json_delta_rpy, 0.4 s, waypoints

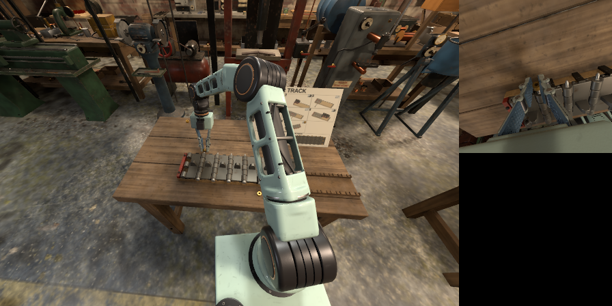R 535 217 48, -24 3 -97, -15 -99 0, 16. Base. Camera -3 129 641, 64 -5 -77, -8 -100 0

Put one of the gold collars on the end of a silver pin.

{"arm": {"position": {"x": -5.8, "y": 1.1, "z": -2.5}, "rotation": {"roll": 0.0, "pitch": 0.1, "yaw": 0.0}, "grip": 0.00}, "base": {"forward": 0.0, "left": 0.1, "turn_left": 0.0}}
